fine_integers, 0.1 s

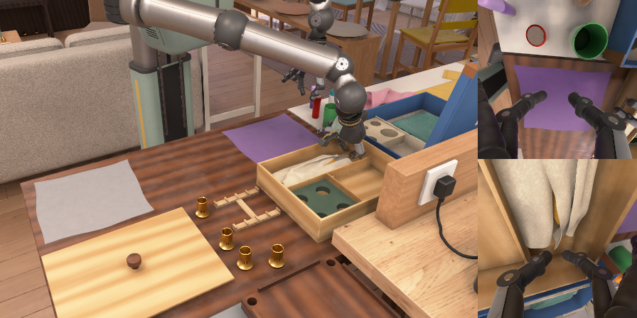R 676 65 850, -14 42 -90, -96 18 23, 13, tips 0 -16 145, 23 99 131, 0 15 147, -23 102 129. L 452 161 925, -2 -9 -100, 97 -26 0, 30, tips 0 25 144, 23 -102 129, 0 -23 147, -23 -102 129. Base. Camera 1177 -901 1505, -58 60 -55, 72 70 0
67604,6518,85003,-18099,22881,6384,1342,0,-1641,14501,2303,9924,13122,0,1472,14652,-2303,10248,12929,45177,16089,92516,24447,18768,-1138,3022,0,2497,14444,2303,-10236,12946,0,-2294,14659,-2303,-10250,12933,0,0,0

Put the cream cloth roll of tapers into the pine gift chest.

67598,6582,84772,-18085,22883,6383,1325,0,-1627,14506,2303,10024,13022,0,1459,14656,-2303,10548,12629,45174,16077,92520,24446,18767,-1136,3025,0,2512,14439,2303,-10256,12952,0,-2305,14653,-2303,-10245,12942,-5,-8,-2
